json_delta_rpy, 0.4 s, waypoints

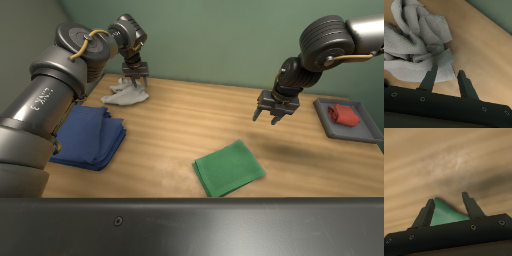R 441 -282 982, 0 0 -100, -26 -97 0, 60. L 717 272 920, 7 8 -99, 17 -98 -7, 44. Base. Head 0 57. Camera 120 0 1421, 54 0 -84, 0 -100 0

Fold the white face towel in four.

{"right": {"position": {"x": -0.1, "y": -0.2, "z": -0.1}}, "left": {"position": {"x": 19.5, "y": 14.0, "z": 1.6}, "rotation": {"roll": 3.9, "pitch": -8.4, "yaw": 24.6}}}
